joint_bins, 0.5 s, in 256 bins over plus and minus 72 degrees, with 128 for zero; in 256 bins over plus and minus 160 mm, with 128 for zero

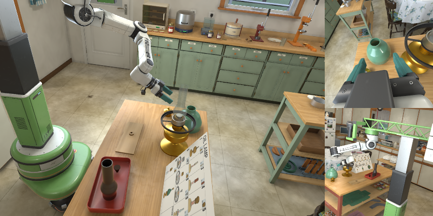R joints -49 73 117 120 -4 -76 -95, 824 -45 210, 82 5 -57, 4 -100 -3, 80. Torso joints 609. Base. Camera 783 -1097 840, 0 83 -56, 99 6 9

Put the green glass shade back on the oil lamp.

131 117 130 108 151 134 117 217 128 128 128 128
